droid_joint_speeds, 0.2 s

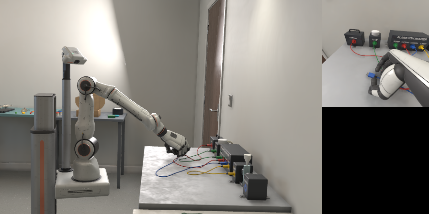R joints 17 -6 129 49 26 -34, 595 -28 19, 21 46 -86, 91 -42 0, 13, tips 24 42 155, 24 92 157, 9 62 105, -14 57 94, -30 55 85. Torso joints 299. Base. Camera 13 -1872 507, 24 96 -11, 97 -24 3

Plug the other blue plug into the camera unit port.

[-0.07, 0.04, -0.01, -0.03, -0.09, 0.13, 0.91, 0.000, 0.000, 0.000, 0.000, 0.000, 0.000, 0.000, 0.000, 0.000, 0.000, 0.000, 0.000, 0.000, 0.000, 0.000, 0.000, 0.000, 0.000, 0.00]
